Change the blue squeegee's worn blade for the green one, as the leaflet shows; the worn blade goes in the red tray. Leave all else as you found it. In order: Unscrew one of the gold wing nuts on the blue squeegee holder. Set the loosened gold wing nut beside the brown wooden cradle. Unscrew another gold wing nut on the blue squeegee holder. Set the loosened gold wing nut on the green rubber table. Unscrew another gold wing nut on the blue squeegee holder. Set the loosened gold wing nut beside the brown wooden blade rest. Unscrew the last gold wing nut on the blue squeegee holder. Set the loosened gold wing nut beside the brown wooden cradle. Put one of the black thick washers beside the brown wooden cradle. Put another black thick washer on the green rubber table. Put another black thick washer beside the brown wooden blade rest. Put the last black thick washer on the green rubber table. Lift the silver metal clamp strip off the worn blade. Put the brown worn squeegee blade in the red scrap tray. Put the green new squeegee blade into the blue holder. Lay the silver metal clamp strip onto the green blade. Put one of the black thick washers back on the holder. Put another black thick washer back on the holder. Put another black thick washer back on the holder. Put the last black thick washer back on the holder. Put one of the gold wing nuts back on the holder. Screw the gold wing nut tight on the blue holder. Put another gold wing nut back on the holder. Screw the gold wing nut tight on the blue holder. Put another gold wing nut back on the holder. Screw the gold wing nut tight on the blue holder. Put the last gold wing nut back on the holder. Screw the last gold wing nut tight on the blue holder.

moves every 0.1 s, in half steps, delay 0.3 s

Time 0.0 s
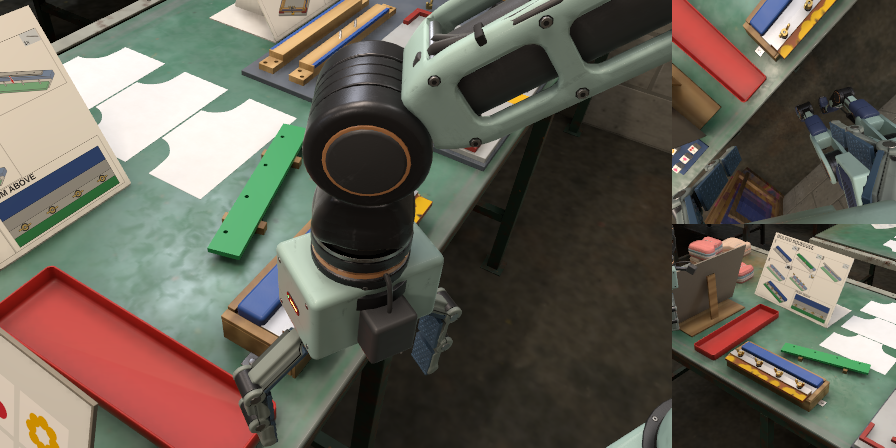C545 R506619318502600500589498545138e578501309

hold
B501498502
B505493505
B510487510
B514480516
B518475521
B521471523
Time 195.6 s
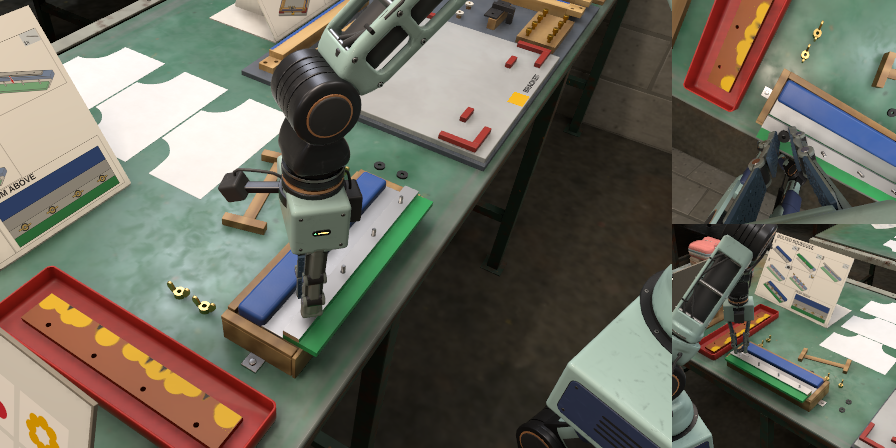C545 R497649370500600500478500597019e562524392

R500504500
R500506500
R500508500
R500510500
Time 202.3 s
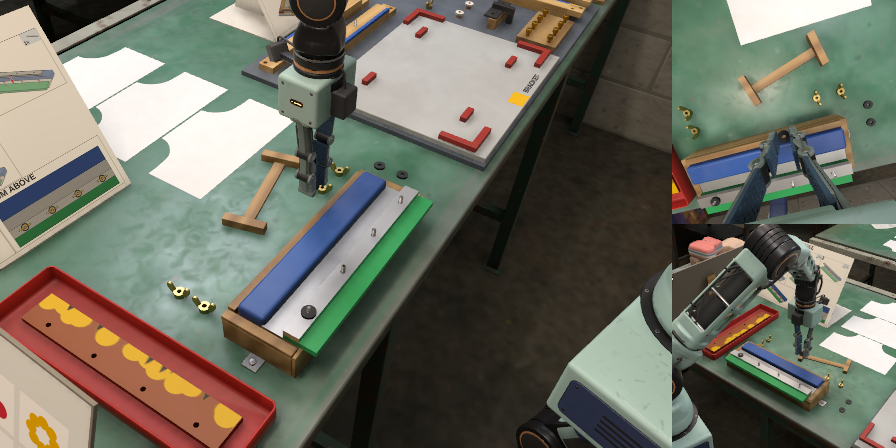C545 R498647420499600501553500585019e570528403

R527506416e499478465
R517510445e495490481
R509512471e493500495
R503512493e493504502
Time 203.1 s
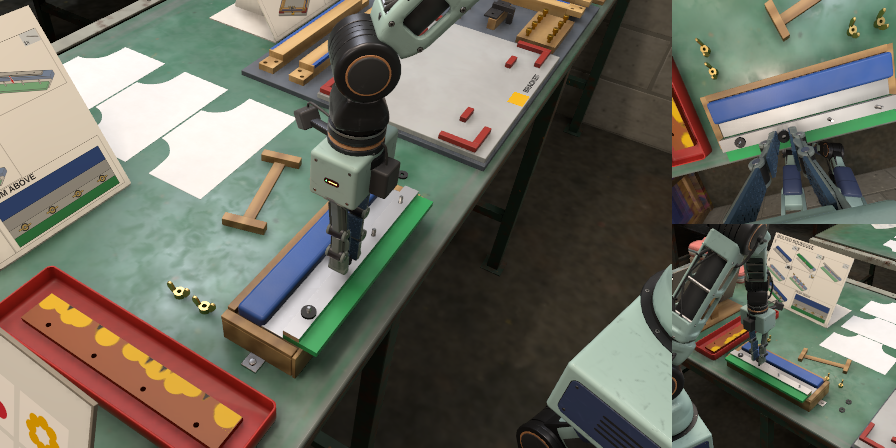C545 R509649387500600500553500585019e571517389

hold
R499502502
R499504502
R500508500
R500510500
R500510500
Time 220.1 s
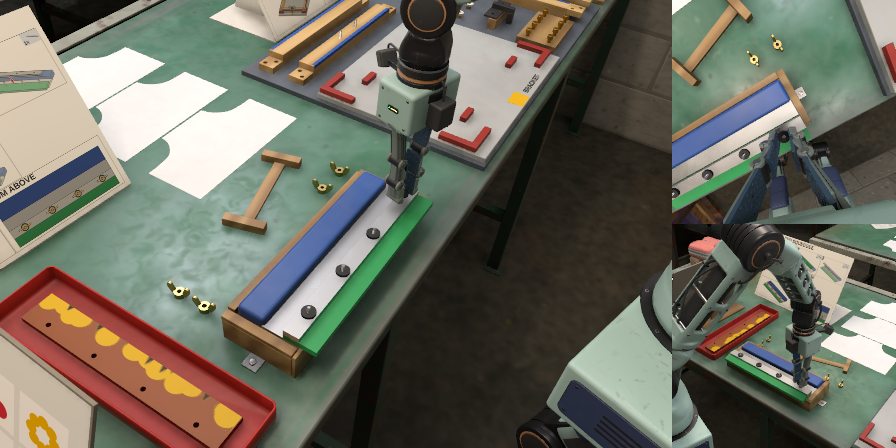C545 R531650423500600500573500569018e587518398

R500510500
R500508500
R500508500
hold
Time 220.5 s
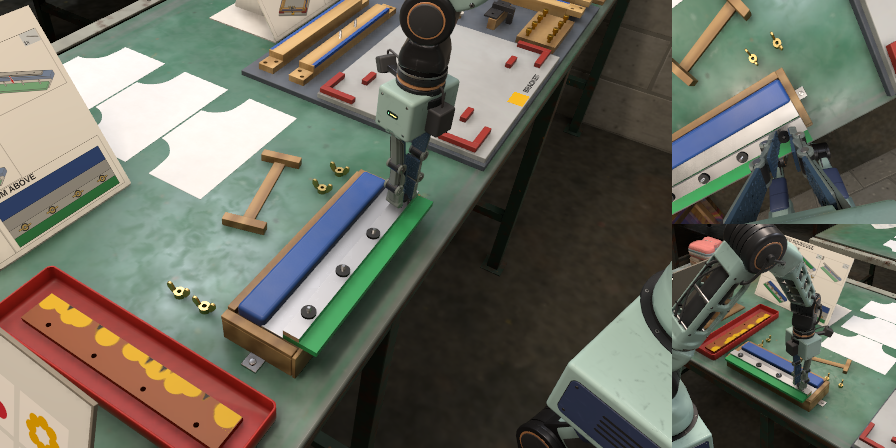C545 R531653423500600500573500569018e587519399

R500502500
hold
R500502500500502500500
hold
hold
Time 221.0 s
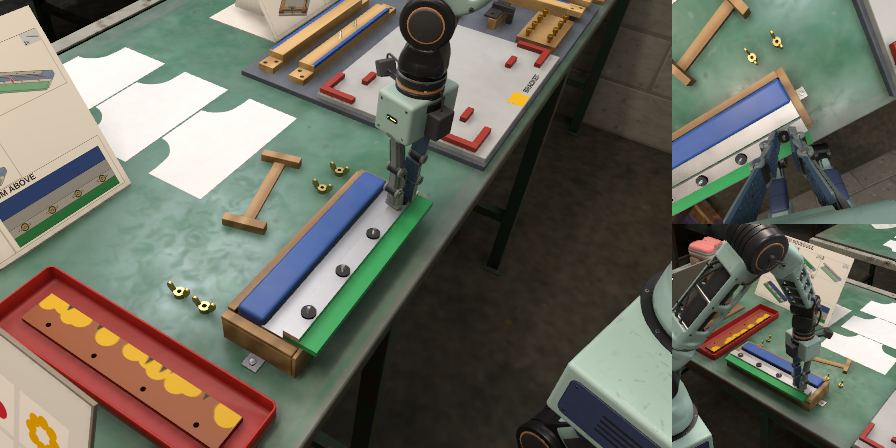C545 R531654423500600500573500569018e586520400

R500502500500500500516
hold
hold
hold
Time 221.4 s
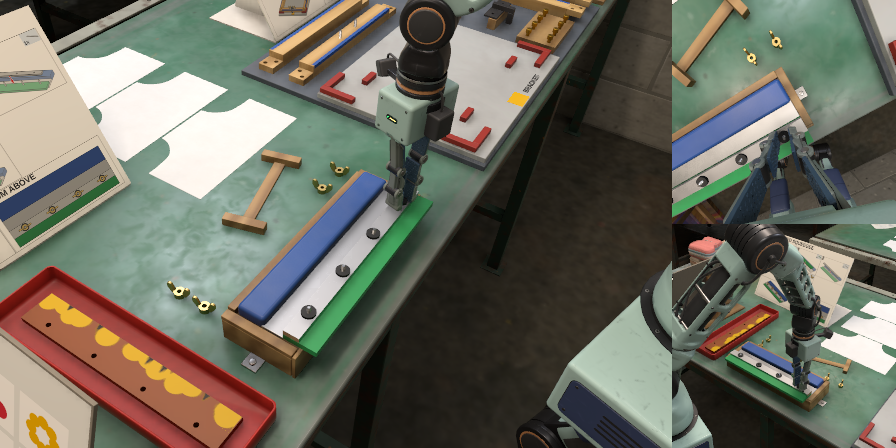C545 R531654423500600500573500568018e586519400

R500500500
R500492500
R499478502500498500500
R494466509500494500500
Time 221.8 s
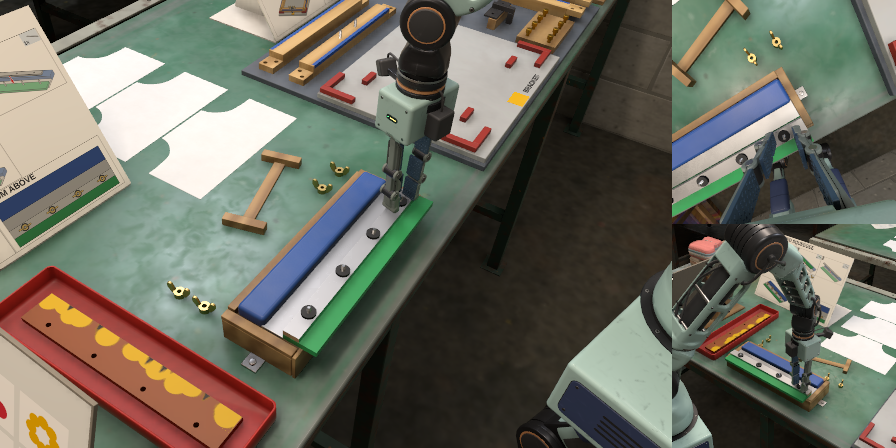C545 R531654423500600500573500568033e586519400

R488462521500486500503e518498503
R470468548500470500500
R454480572498454499500
R443492585498444499500
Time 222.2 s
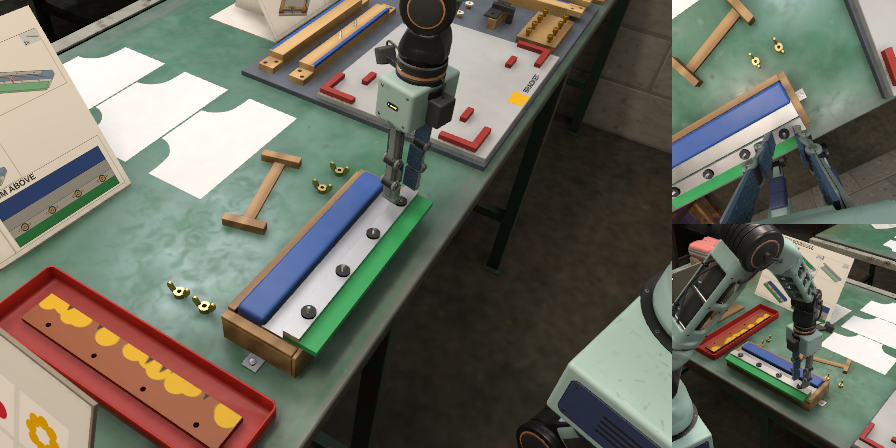C545 R530648425500600501571500571034e587518398

R441500591499442502500
R440508593501440503500
R447520585502446501500
R460548564502458501500e471576547
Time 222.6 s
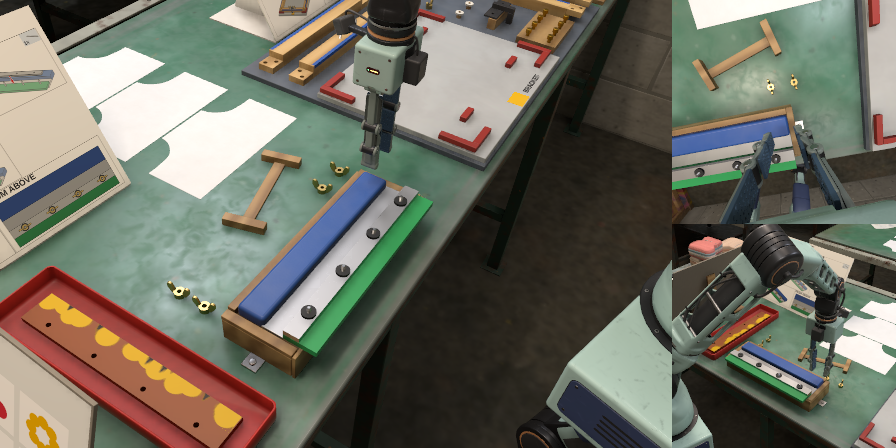C545 R520644441500600500541500591037e587525407

R473572541502474501500e476570538
R486570518504488501500
R496550505
R501534498
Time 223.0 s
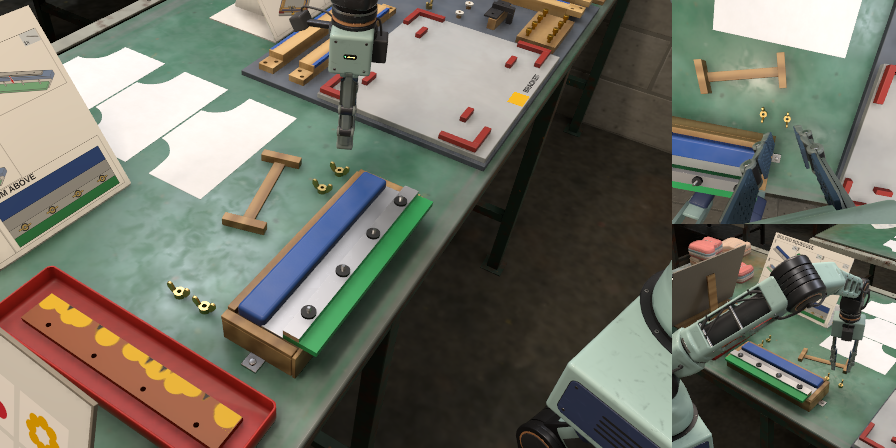C545 R510649456501600499509501600037e580543419

R500522500
R498510499
hold
hold
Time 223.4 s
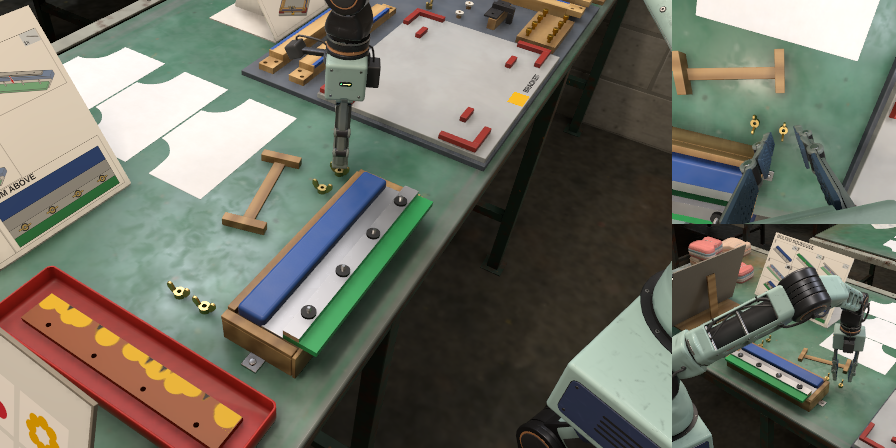C545 R509662458500600500504500600037e577550423

hold
R503502499500522500500
R503502499500546500500
R503508499500550500500
R501516498500546500500
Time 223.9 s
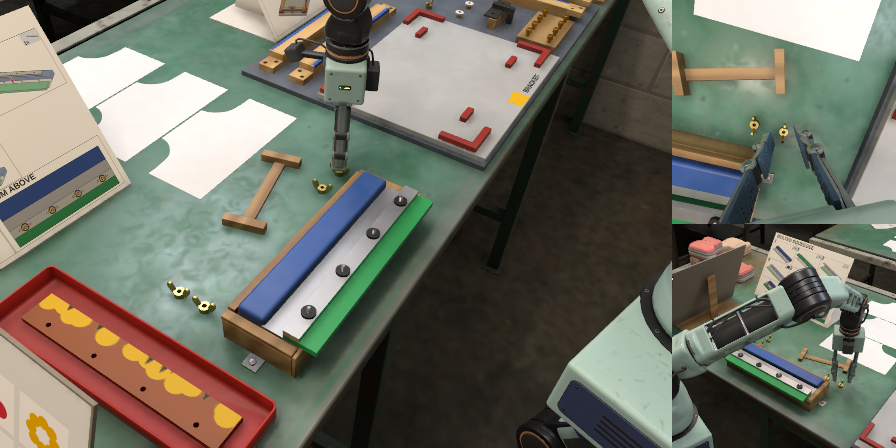C545 R508663458500600500504500600037e577550423

R501526498498526499500
R500530500500508500500
R499522502
R500512500500500500463
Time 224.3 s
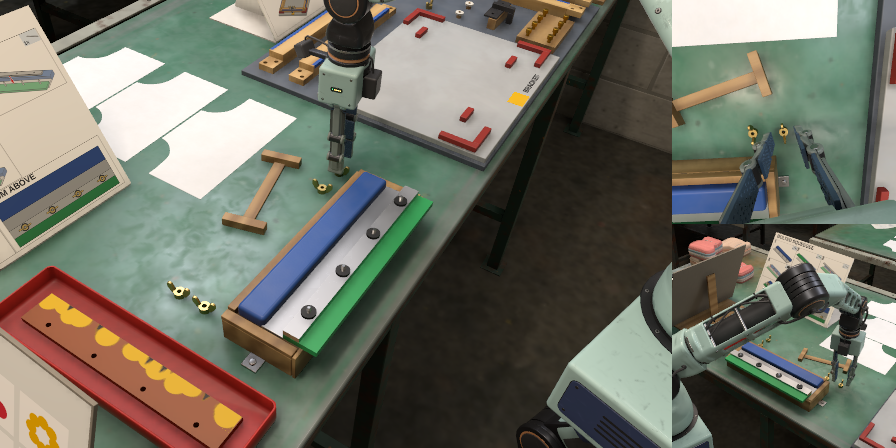C545 R509665458500600500538500593037e575549421

hold
hold
R500500500
hold
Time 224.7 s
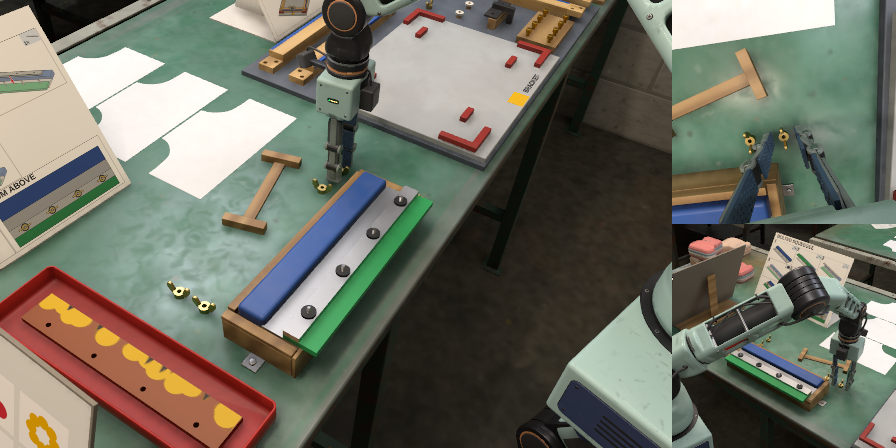C545 R509669458500600500541500591036e574552422

hold
hold
hold
R500494500
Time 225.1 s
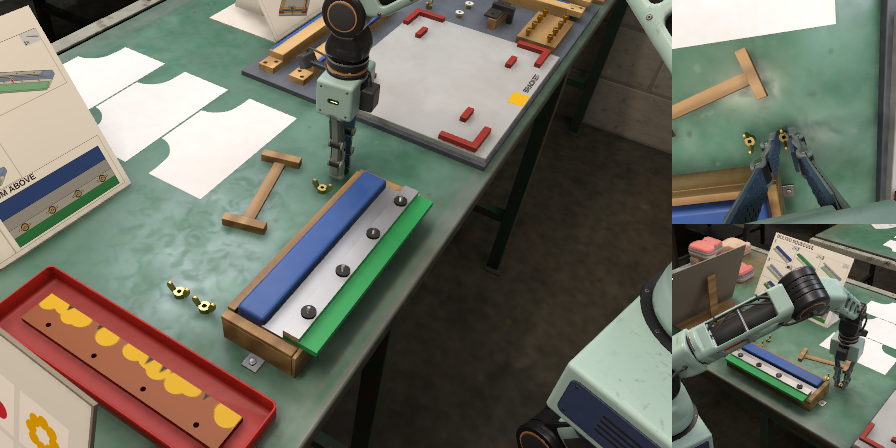C545 R509669458500600500541500591015e574552422

R500486500
R500470500e511488498
R501452498
R503424499500496500500
R505406493500488500500
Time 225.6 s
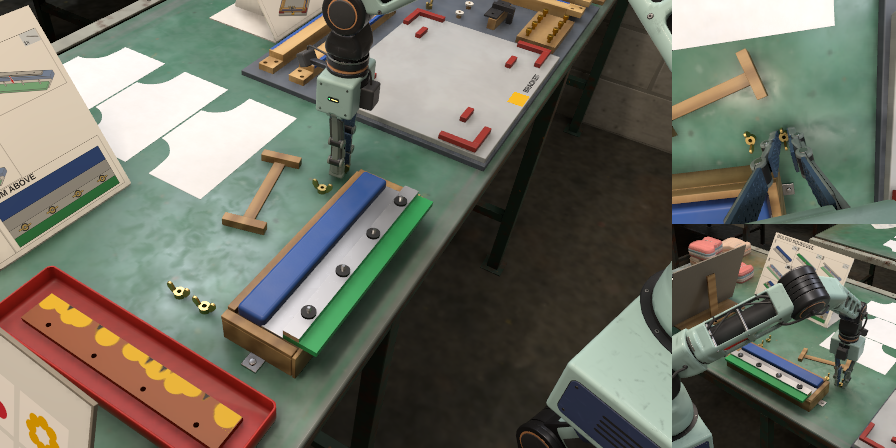C545 R509668458500600500541500591015e574551422

R515418474498458499500
R528440457498426499500
R536468447498408499500e555468491
R538488442498402499500e555480498
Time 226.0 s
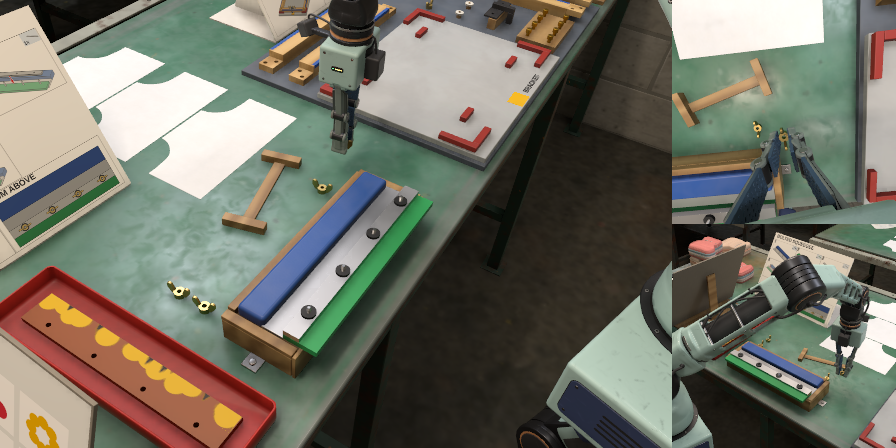C545 R509653457500600501537499593015e578543419

R537500444498404499500e550488498
R535500445498404499500e548490497
R535500443500404500500e548492499
R535500443500402500500
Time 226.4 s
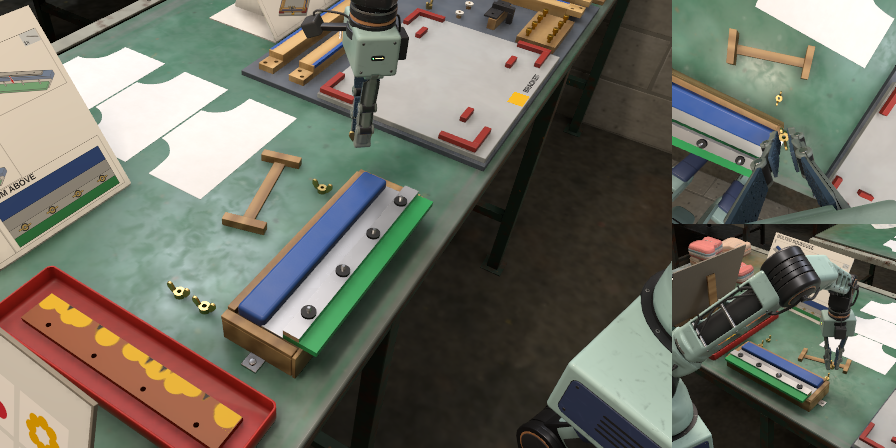C545 R517644446500600501474499596015e589535416

R535502443498402499500
R535506445498406499500
R528514455498426499500
R521520469498446499500e523516511
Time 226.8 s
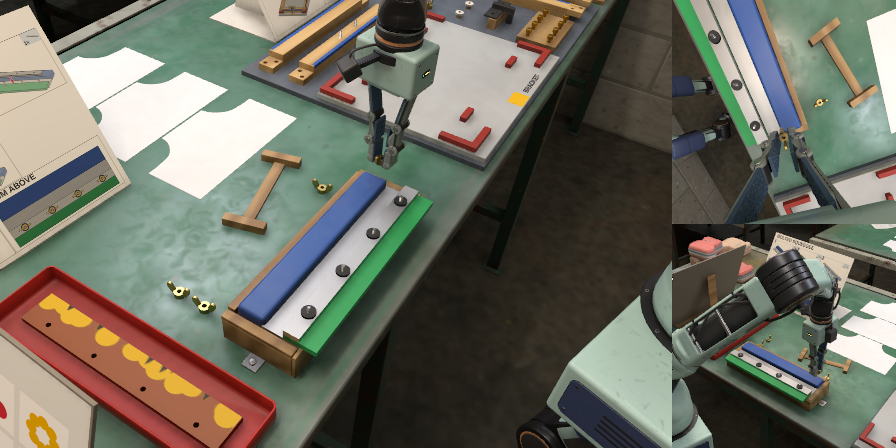C545 R524644434500600501416499554015e600532415

R510518485498472499500
R504514495
hold
hold
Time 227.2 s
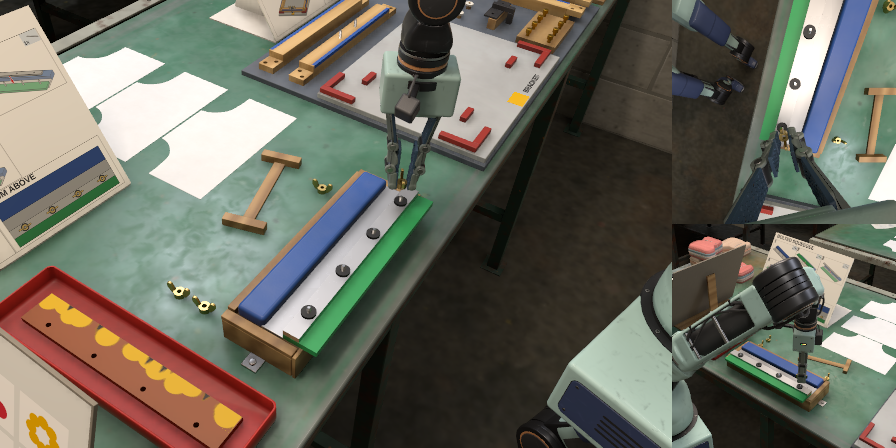C545 R531647424500600500400500498015e607533416

hold
hold
R497502501
R496504500
R498508499
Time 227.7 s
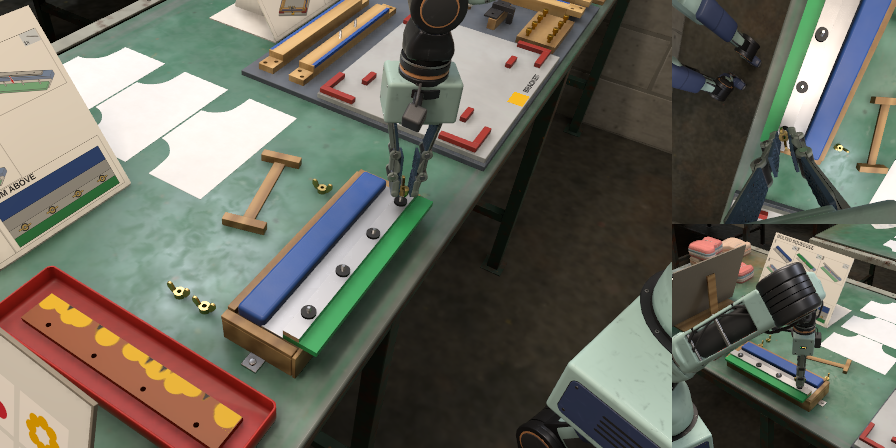C545 R531649423500600500400500495015e607534417

R500510500
R500510500
R500510500
hold
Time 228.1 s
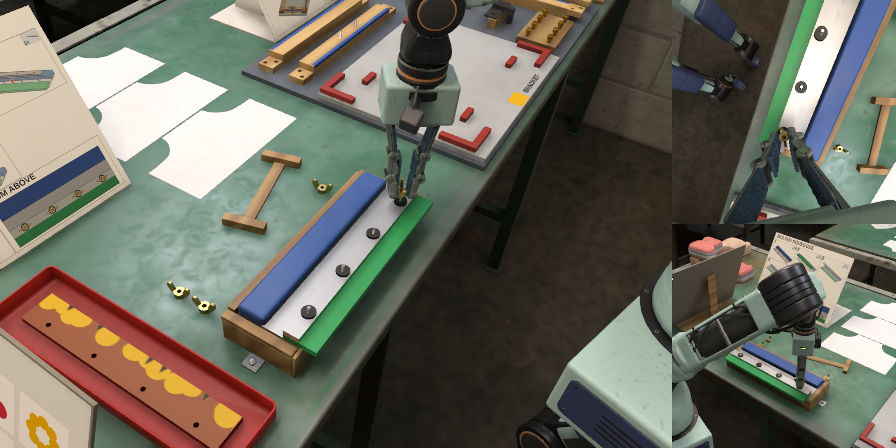C545 R531650423500600500400500495015e606535417

hold
hold
hold
R500500500500548500500
R498502499500596500500e480472479
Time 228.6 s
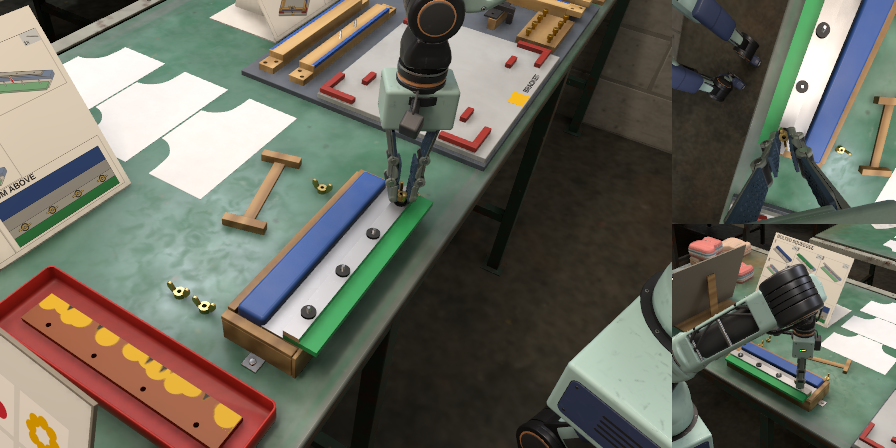C545 R531651423500600500400500495015e605536418

R498502499500612500500
R498502499500610500500
R498502499501612498500
R498502499501612498500e470472471
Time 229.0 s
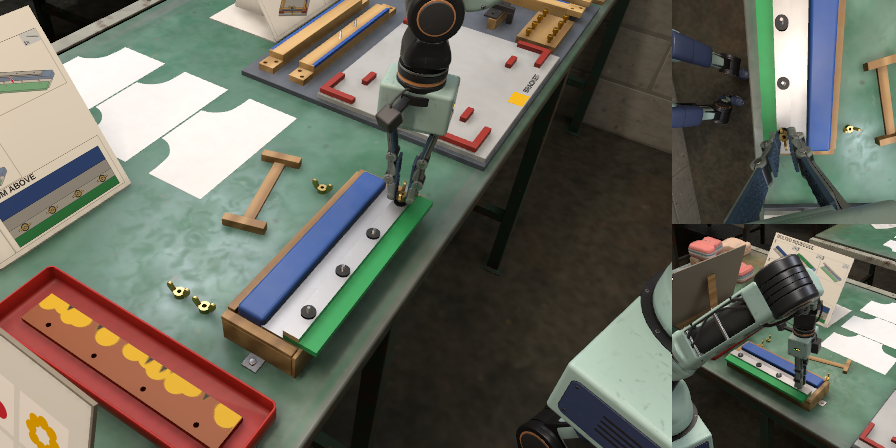C545 R531651423500600500408500540015e603532416

R498502499500614500500
R498502499500614500500
R498502499501612498500
R498502499500614500500e470482473
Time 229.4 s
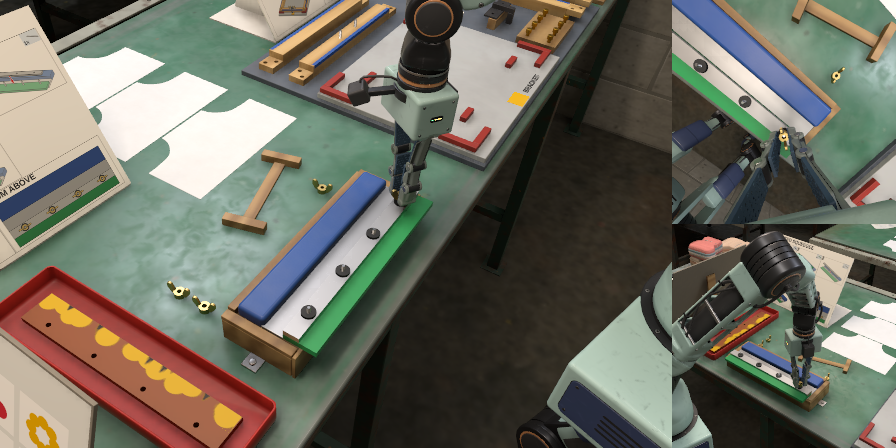C545 R531651423500600500459500591015e597525409

R497502501500614500500
R497502501500614500500
R497502501500612500500
R497502501500612500500e473490476
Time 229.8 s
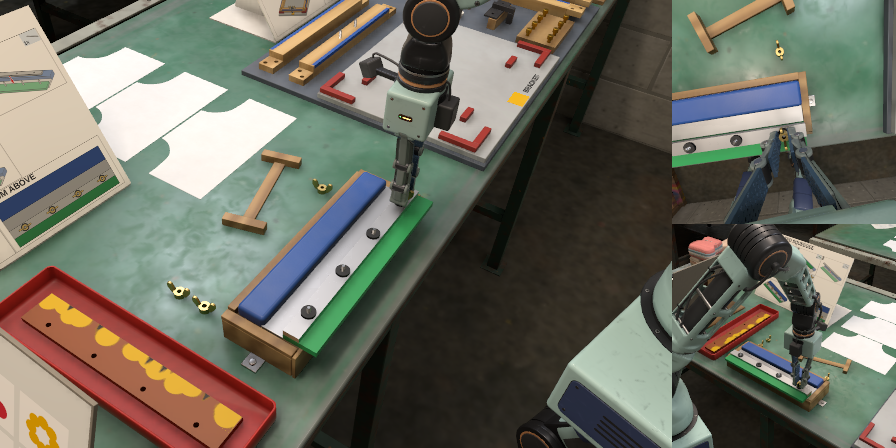C545 R531651423500600500553500585015e590520402

R497502501501612498500
R497502501501614498500
R499502502500616500500
R500502500500612500500e478496479
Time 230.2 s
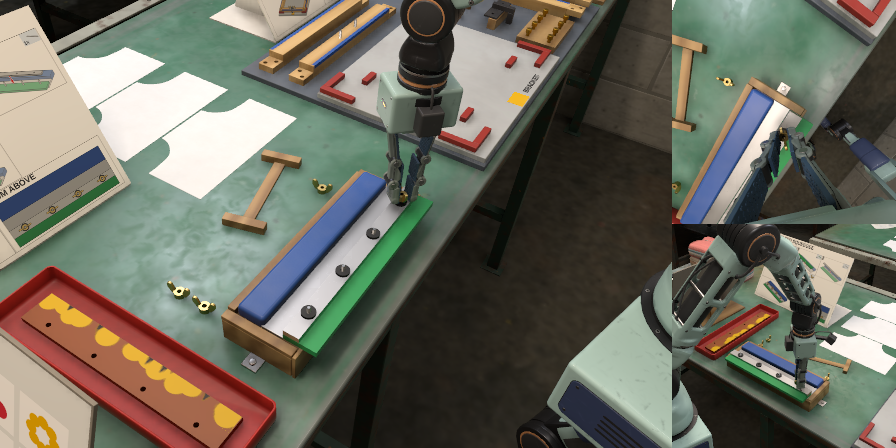C545 R531651423500600500599500516015e584517396

R500502500501612498500
R500502500501612498500
R500502500501612498500
R500502500500604500529
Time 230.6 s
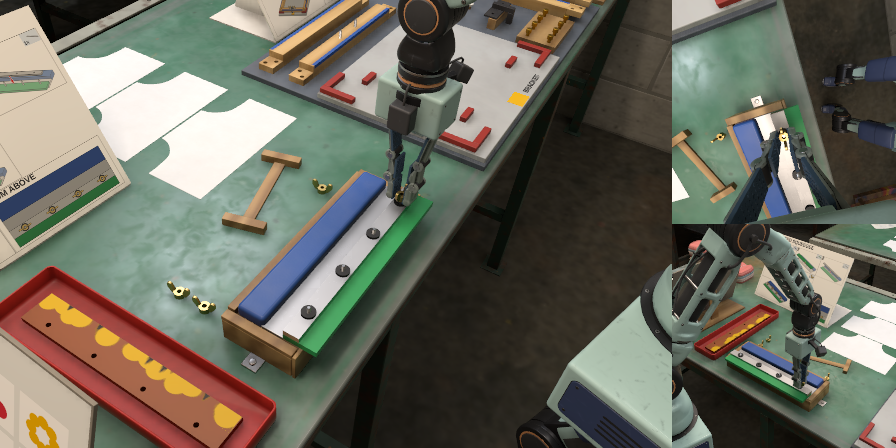C545 R531651423500600500576500434015e578515390

R500502500500562500500
R500502500501508498500
R500500500501448498500e513502516
R500500500500404500500
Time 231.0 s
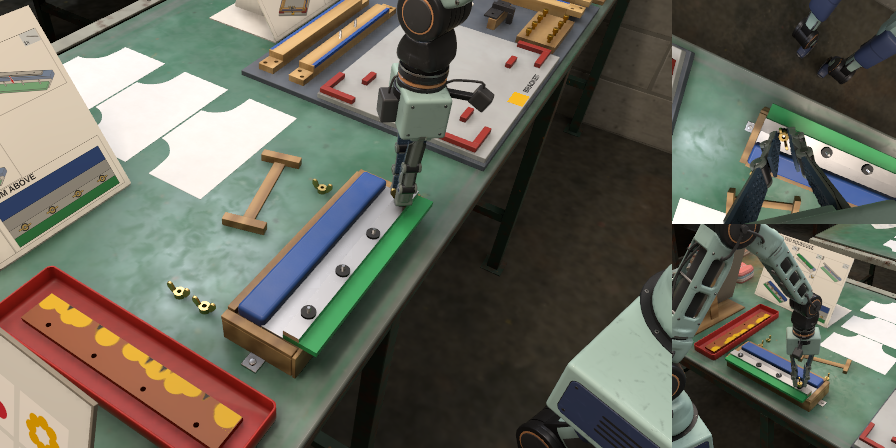C545 R531652423499600500508500400020e573514385

R501500503499386502500
R500500500500384500500
R500500500500384500500
R500500500500382500500
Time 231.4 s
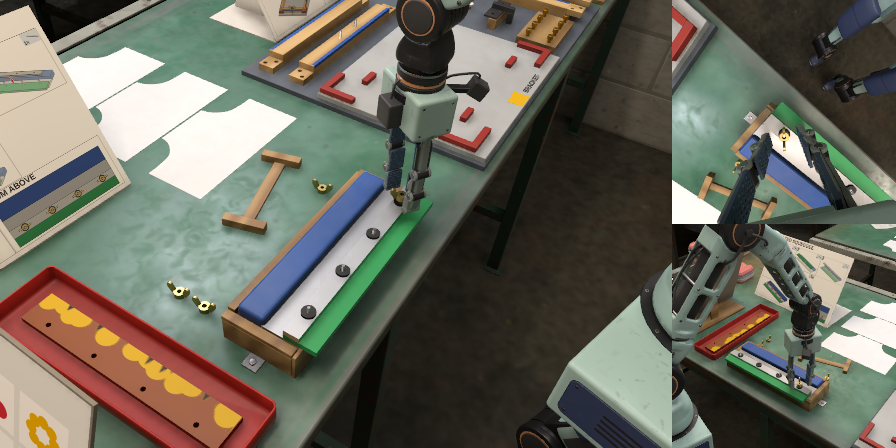C545 R531652423500600500552500415044e575515387

R500500500499384502500e531510529
R501500498500384500500
R502500501500382500500
R500500500500382500500e532516534
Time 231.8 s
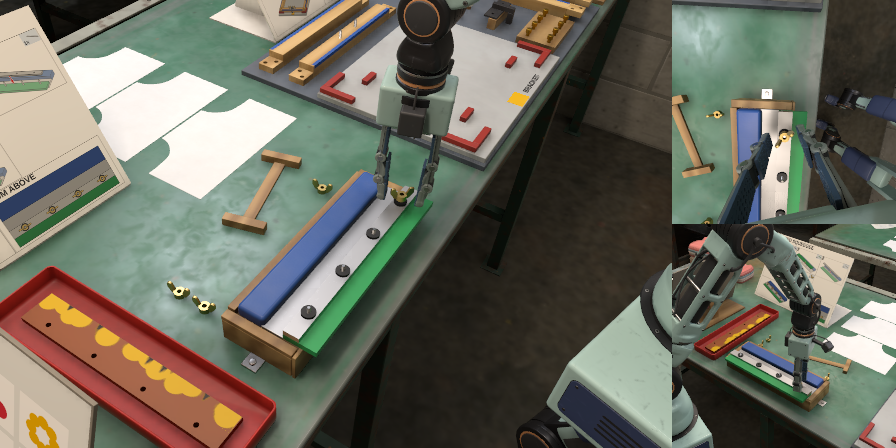C545 R531652423500600501599500486044e580516392

R500502500500384500500
R500500500500382500500
R498500499498382499500
R500500500498386499500e534526535
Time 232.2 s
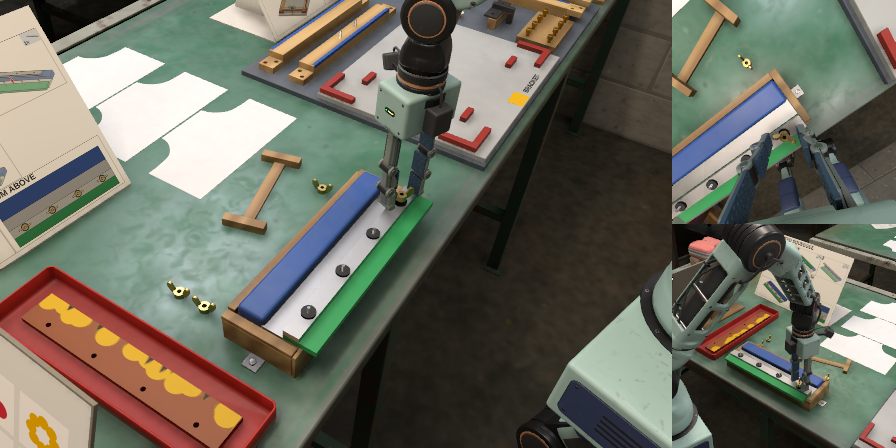C545 R531652423500600501573500568044e587518399

R499500502499386502500
R500500500499384502500
R500500500500384500500
R500502500500384500500e532534534
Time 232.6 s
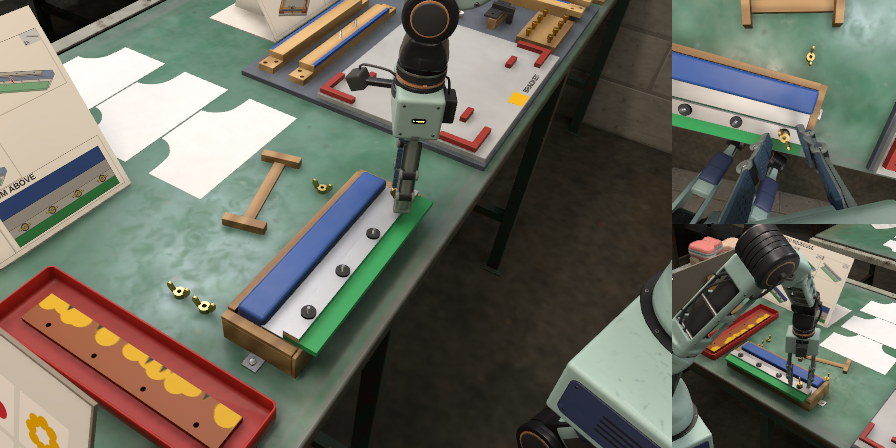C545 R531652423500600500492500600044e593523406

R500502500500384500500
R502500501499386502500
R500500500499382502500
R500500500500382500500e527540530
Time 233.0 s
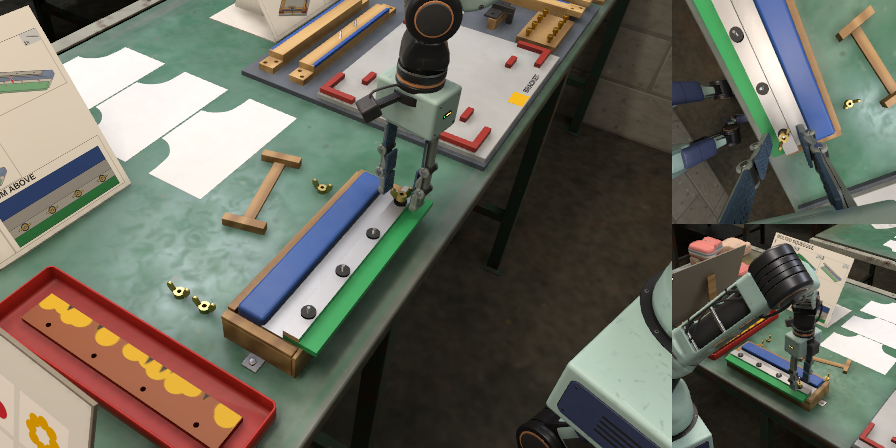C545 R531652423500600500424500565044e600529413

R498500499500382500500
R500500500500386500500
R500502500499382502500e521538523
R500502500499386502460
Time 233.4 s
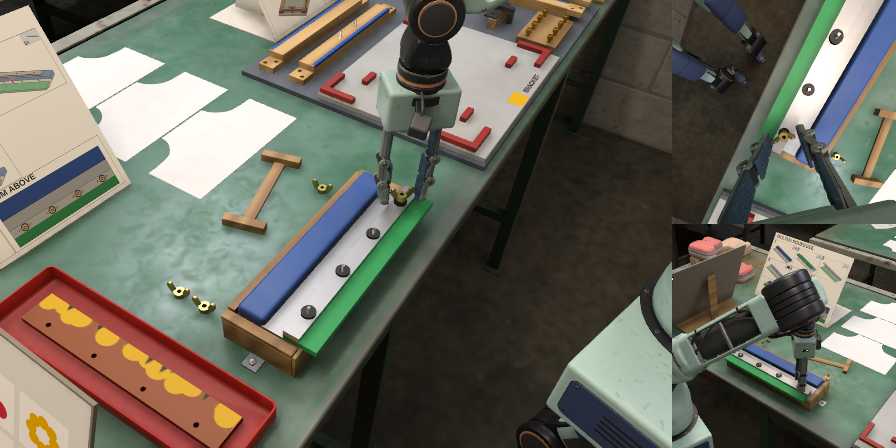C545 R531652423500600500404500472044e606537419

R500500500500396500460e516536519
R501500498500416500460
R500500500500450500467
hold
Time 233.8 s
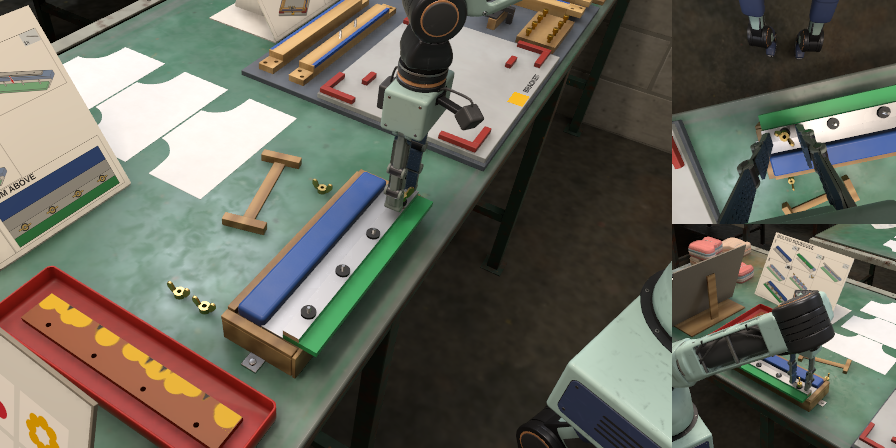C545 R531652424500600500459500409038e611545424

hold
hold
R500500500500550500500
R500500500500598500500e489470485
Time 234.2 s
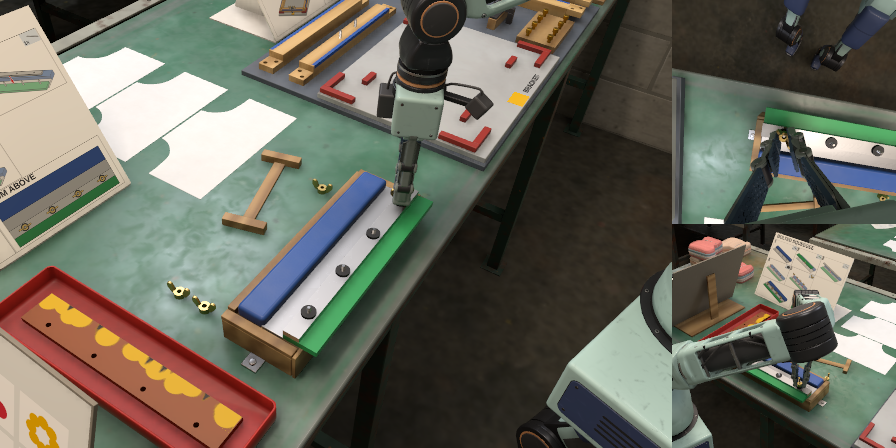C545 R531652423500600500489500401014e612549426

R500500500500612500500
R500500500501612498500e482464480
R500500500501616498500
R500500500501616498500
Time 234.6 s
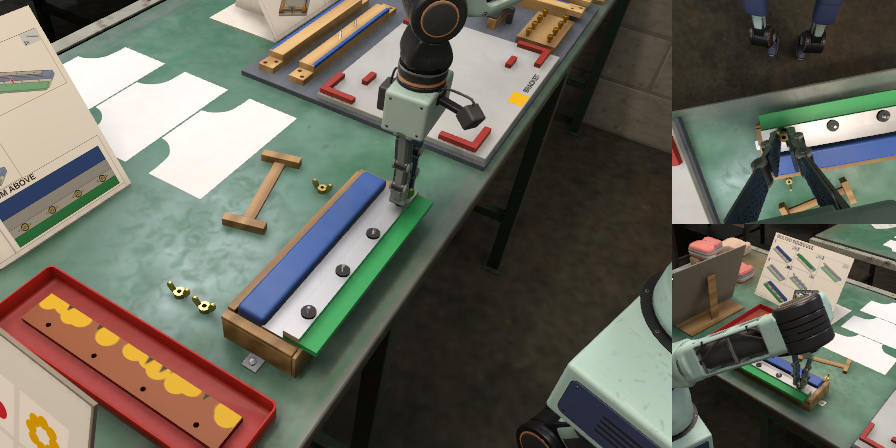C545 R531652423500600500454500411014e611546424

R500500500501616498500e475464475
R500500500501614498500
R498500499500614500500
R498500499500616500500e472468474
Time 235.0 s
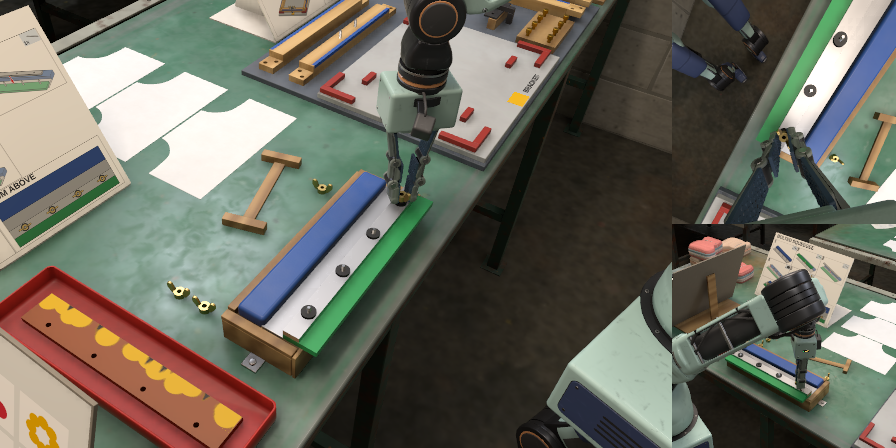C545 R531652423500600500402500478014e607537419

R498500499501618498500
R498500499501614498500
R498502499500614500500
R498502499500616500500e472478472
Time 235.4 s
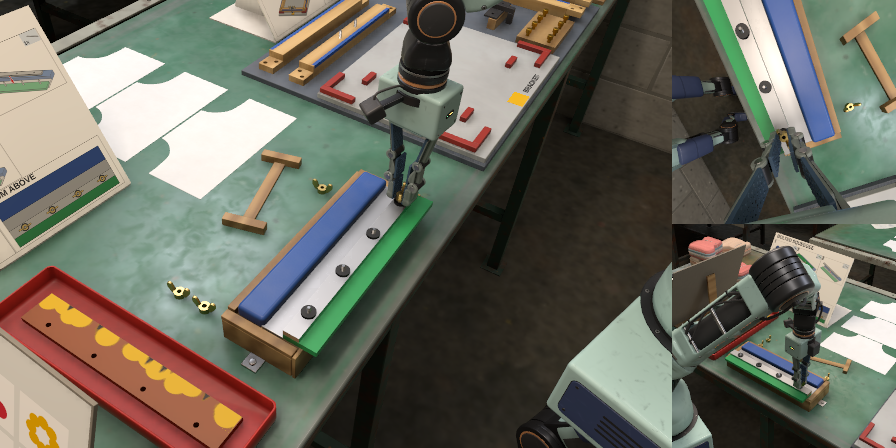C545 R531652423499600500428500569014e601530413

R498502499498616499500
R498502499498616499500
R498502499501616498500
R498502499501614498500
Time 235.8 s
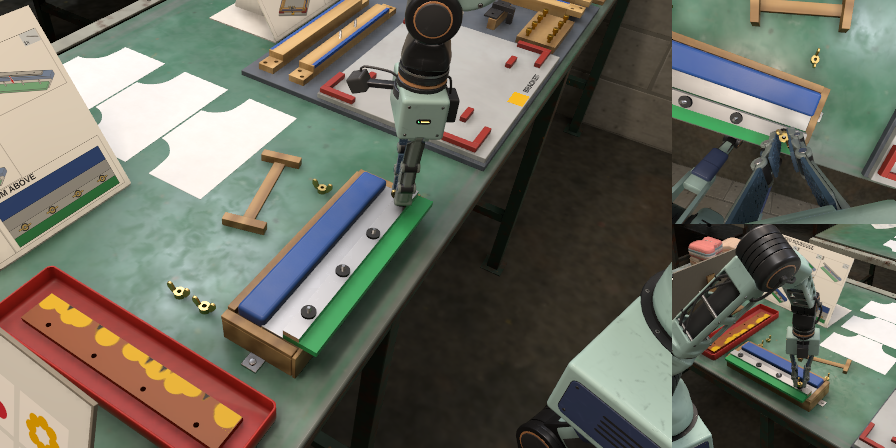C545 R531652423500600500507500600014e594523406

R498502499500616500500e472486474
R498502499500614500500
R498502499500614500500
R498502499500614500500
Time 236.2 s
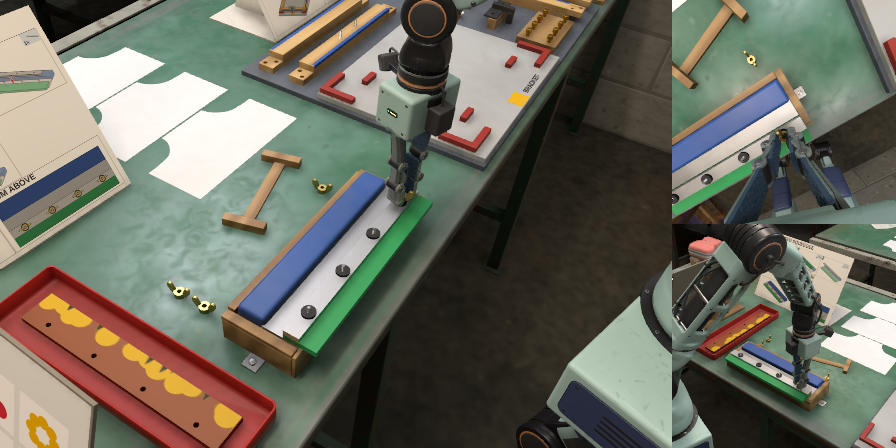C545 R531652423500600500582500558014e587519399

R498502499500614500500e474494479
R498502499501614498500
R498502499498614499500
R498502499498616499500
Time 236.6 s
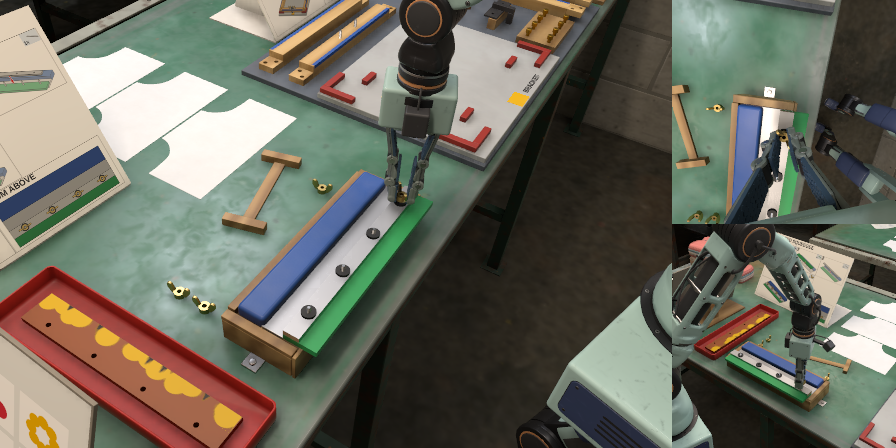C545 R531652423500600500597501474014e581516393

R498502499501614498500
R498502499501606498530e478498480
R498502499500560500500
R500502500500506500500
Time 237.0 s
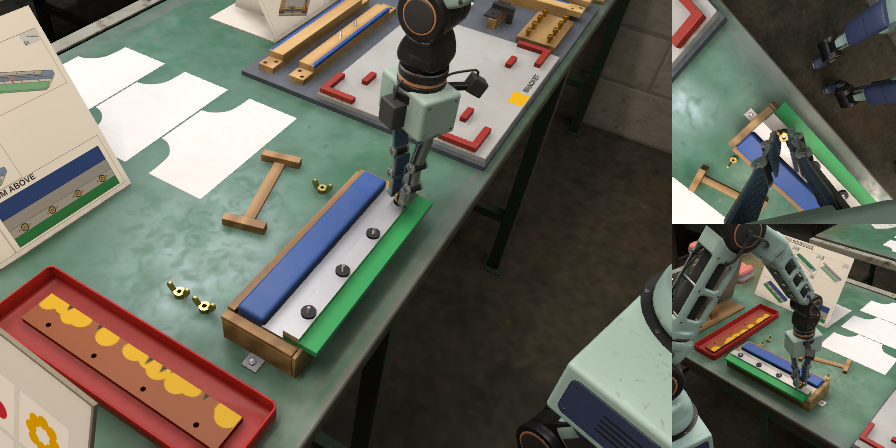C545 R531652423500600500542500409014e576515388

R503500499501448498500
R503500499500404500500
R502500501500386500500
R502500501500382500500e528506528
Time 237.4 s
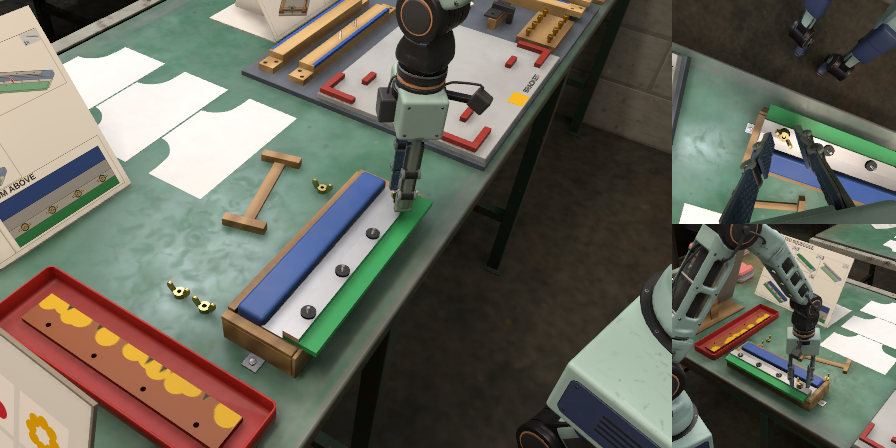C545 R530652423500600500514500401043e573515386

R500500500500382500500
R500500500499382502500
R500500500499386502500
R500500500500384500500e531512529
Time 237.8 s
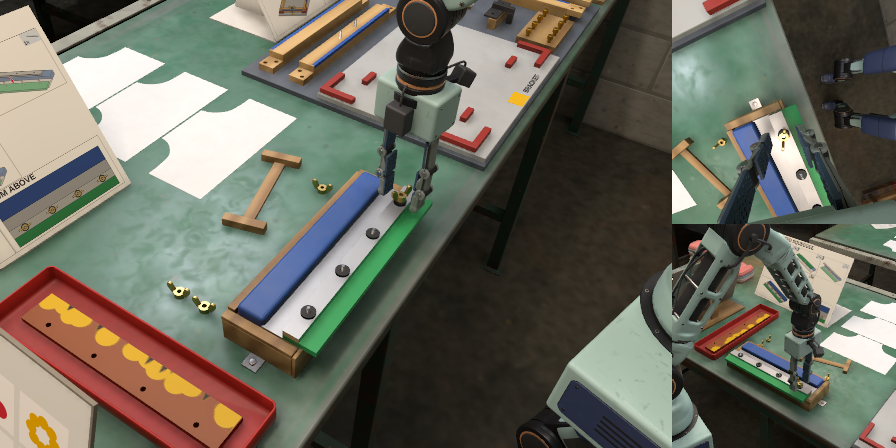C545 R531652423500600501584500446044e577515390

R500500500500384500500
R500500500500384500500
R500500500500382500500
R500502500500384500500
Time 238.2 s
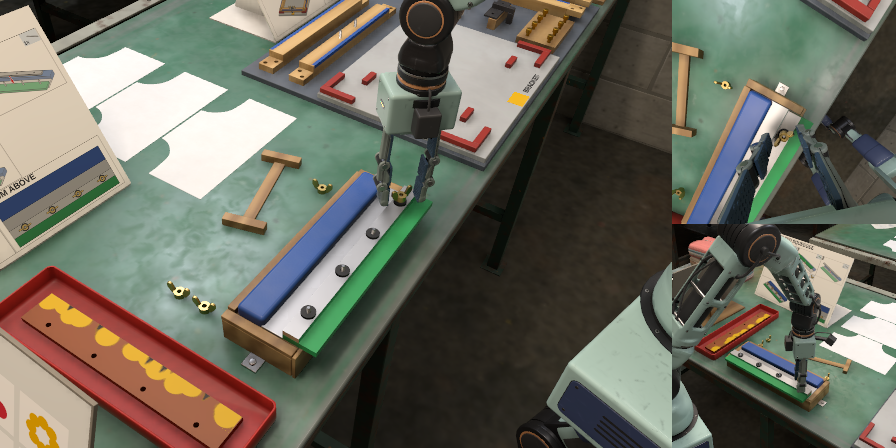C545 R531652423500600501595500531044e584517396

R499500502499386502500e534524535
R500500500500386500500
R500500500500384500500
R500500500500382500500e533530537
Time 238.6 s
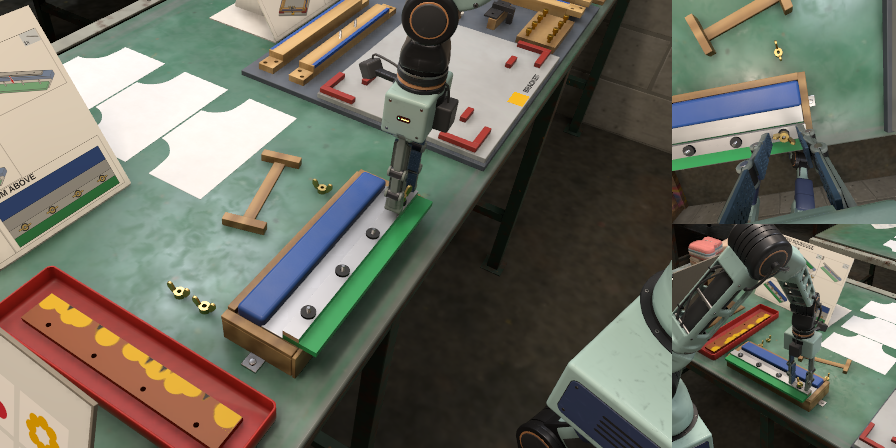C545 R531652423500600501536500593044e590520402

R500500500500384500500
R500502500500384500500
R500502500500384500500e531536531
R500500500500382500500
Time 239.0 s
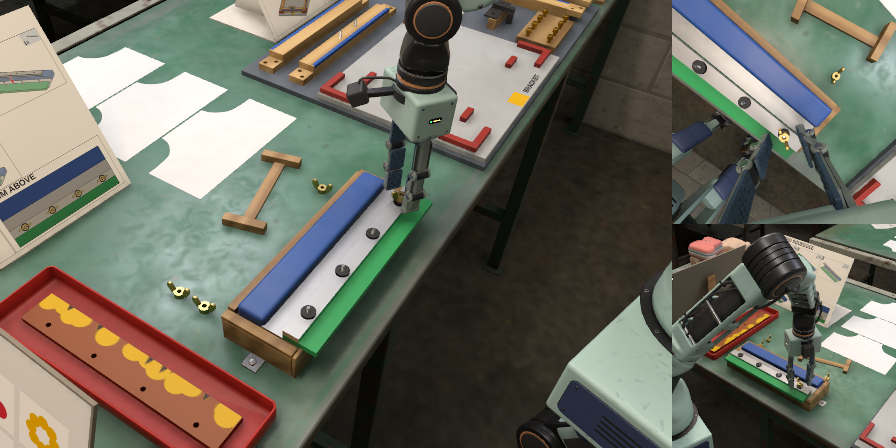C545 R531652423500600500450500587044e597526409

R502500501500382500500
R500500500500384500500e528538528
R500500500499382502500
R500500500499382502500
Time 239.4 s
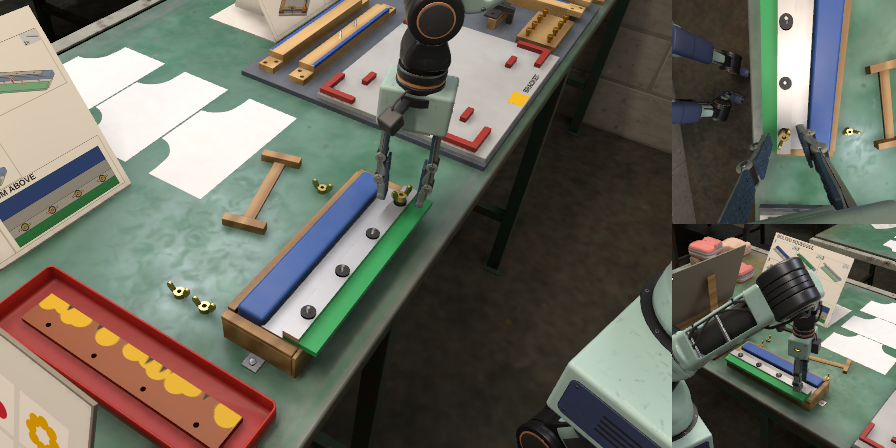C545 R531652423500600500401500516044e604533416

R500502500500382500500e519540523
R500502500500384500460
R500500500500398500460
R498500499500414500460e509528514
